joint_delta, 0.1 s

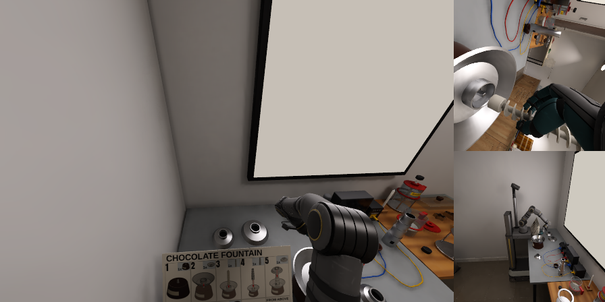R joints 28 28 16 111 125 -96 -102, 278 -207 209, -86 -2 -50, 2 -100 0, 22, tips 12 22 104, 18 56 105, 4 56 105. Torso joints 584. Base. Camera 31 153 784, 88 -5 -47, -6 -100 0

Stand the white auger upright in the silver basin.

R500508499500500503503485t501515495i499490497m500494498 B500500500
